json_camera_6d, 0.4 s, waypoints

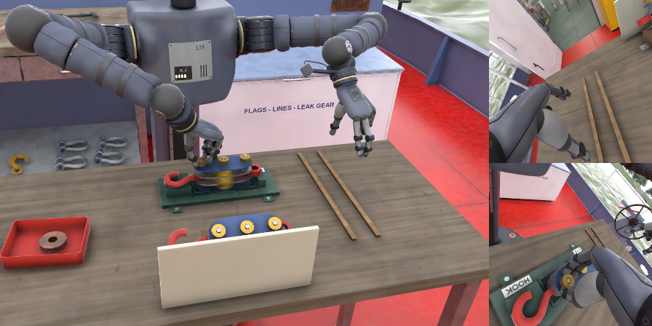R -106 -8 1194, -5 84 54, 73 -34 59, 18, tips 15 30 124, 24 63 125, 6 63 125, -10 43 56, -22 42 51. L 256 -54 1202, -4 85 52, -48 -47 74, 96, tips 16 12 123, 24 -106 124, 7 -106 126, -10 -40 66, -21 -39 60. Base. Camera 734, 4 -84 -54
{"right": {"position": [-0.106, -0.008, 1.194], "rotation": [-0.677, -0.427, 0.599, 0.734, -0.339, 0.588], "gripper": 0.018, "thumb": [0.015, 0.030, 0.124], "index": [0.024, 0.063, 0.125], "middle": [0.006, 0.063, 0.125], "ring": [-0.010, 0.043, 0.056], "little": [-0.022, 0.042, 0.051]}, "left": {"position": [0.256, -0.054, 1.202], "rotation": [-0.878, 0.224, -0.423, -0.478, -0.475, 0.739], "gripper": 0.096, "thumb": [0.016, 0.012, 0.123], "index": [0.024, -0.106, 0.124], "middle": [0.007, -0.106, 0.126], "ring": [-0.010, -0.040, 0.066], "little": [-0.021, -0.039, 0.060]}, "base": [0.000, 0.000, 0.000]}

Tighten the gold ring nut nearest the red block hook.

{"right": {"position": [-0.106, -0.008, 1.193], "rotation": [-0.503, -0.481, 0.718, 0.864, -0.242, 0.442], "gripper": 0.003, "thumb": [0.018, 0.043, 0.121], "index": [0.023, 0.056, 0.123], "middle": [0.006, 0.057, 0.122], "ring": [-0.011, 0.043, 0.055], "little": [-0.022, 0.042, 0.051]}, "left": {"position": [0.256, -0.055, 1.203], "rotation": [-0.878, 0.225, -0.423, -0.478, -0.474, 0.740], "gripper": 0.096, "thumb": [0.015, 0.012, 0.123], "index": [0.024, -0.106, 0.124], "middle": [0.007, -0.106, 0.126], "ring": [-0.010, -0.040, 0.066], "little": [-0.021, -0.039, 0.059]}, "base": [0.000, 0.000, 0.000]}
